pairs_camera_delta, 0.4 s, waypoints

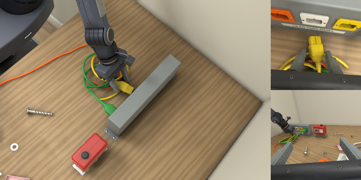R -553 43 815, 97 20 13, -15 93 -33, 110. L -49 -23 1098, 26 62 74, -61 70 -38, 45. Camera 1841, 13 -37 -92

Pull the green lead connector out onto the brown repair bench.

R: position x=-1 y=+0 z=+0 rotation rx=-0.1 ry=+0.0 rz=+0.0 | L: position x=-25 y=-9 z=-74 rotation rx=-3.4 ry=+4.4 rz=-0.6
